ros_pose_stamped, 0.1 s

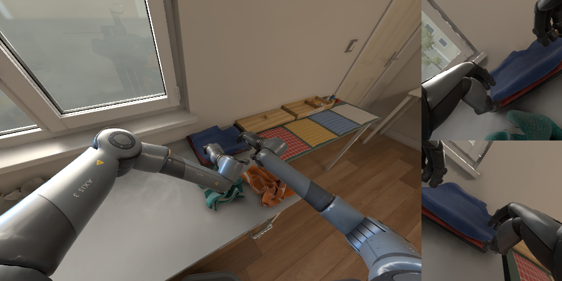R 677 -228 845, 40 16 -90, 85 31 43, 36, tips 17 20 123, 26 73 125, 6 73 125, -15 73 121. L 610 -61 846, 41 16 -90, -84 -30 -44, 36, tips 17 -20 123, 26 -73 125, 6 -73 124, -15 -73 121. Base. Head -5 42. Camera 133 -8 1383, 74 -6 -67, -9 -100 0
right_pose: {position: {x: 0.6774, y: -0.2284, z: 0.8451}, orientation: {x: 0.557, y: 0.800, z: 0.186, w: 0.122}}
right_gripper: {position: 0.0363}
right_thumb: {thumb_x: 0.0169, thumb_y: 0.0203, thumb_z: 0.1235}
right_index: {index_x: 0.0259, index_y: 0.0728, index_z: 0.1246}
right_middle: {middle_x: 0.0056, middle_y: 0.0735, middle_z: 0.1245}
right_ring: {ring_x: -0.0150, ring_y: 0.0734, ring_z: 0.1208}
left_pose: {position: {x: 0.6097, y: -0.0614, z: 0.8461}, orientation: {x: -0.797, y: 0.560, z: -0.127, w: 0.190}}
left_gripper: {position: 0.0364}
left_thumb: {thumb_x: 0.0166, thumb_y: -0.0201, thumb_z: 0.1233}
left_index: {index_x: 0.0259, index_y: -0.0731, index_z: 0.1246}
left_middle: {middle_x: 0.0056, middle_y: -0.0729, middle_z: 0.1242}
left_ring: {ring_x: -0.0149, ring_y: -0.0733, ring_z: 0.1206}
base: {forward: 0.0000, left: 0.0000, turn_left: 0.000}
head: {pan: -0.087, tilt: 0.733}

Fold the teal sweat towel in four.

right_pose: {position: {x: 0.6724, y: -0.2302, z: 0.8481}, orientation: {x: 0.558, y: 0.802, z: 0.178, w: 0.117}}
right_gripper: {position: 0.0359}
right_thumb: {thumb_x: 0.0168, thumb_y: 0.0207, thumb_z: 0.1234}
right_index: {index_x: 0.0260, index_y: 0.0733, index_z: 0.1243}
right_middle: {middle_x: 0.0056, middle_y: 0.0739, middle_z: 0.1244}
right_ring: {ring_x: -0.0154, ring_y: 0.0734, ring_z: 0.1208}
left_pose: {position: {x: 0.6051, y: -0.0632, z: 0.8488}, orientation: {x: -0.798, y: 0.561, z: -0.123, w: 0.183}}
left_gripper: {position: 0.0363}
left_thumb: {thumb_x: 0.0166, thumb_y: -0.0196, thumb_z: 0.1235}
left_index: {index_x: 0.0261, index_y: -0.0735, index_z: 0.1244}
left_middle: {middle_x: 0.0056, middle_y: -0.0728, middle_z: 0.1242}
left_ring: {ring_x: -0.0154, ring_y: -0.0733, ring_z: 0.1206}
